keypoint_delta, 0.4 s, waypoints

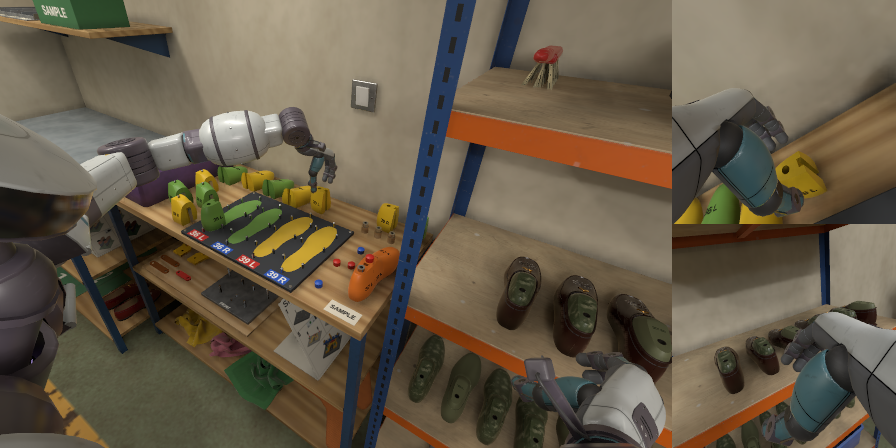R 325 431 273, 2 72 70, 97 -19 17, 79, tips 21 8 153, 30 108 155, 6 108 154. L -29 553 1056, 0 100 0, -53 -1 -85, 67, tips 21 -14 153, 30 -102 155, 6 -102 154. Base. Camera 1514, 2 57 82, 100 -4 0

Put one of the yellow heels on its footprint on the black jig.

R500500500496501500504499502t500500500i500500500m500500500 L500570500503500506499499498t500499500i500501500m500501500 B500500500
